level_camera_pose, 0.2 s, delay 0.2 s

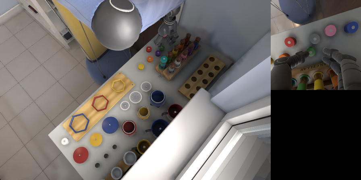R 147 829 617, 0 100 -1, 89 0 45, 43, tips 0 -34 177, 15 32 178, -15 32 178. Base. Camera 1655, -4 94 35, 100 4 0
R537707404500600499589500545043t500500500i500500500m500500500 B500500500

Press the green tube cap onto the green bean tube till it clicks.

R534708403500600500598500517044m500501500
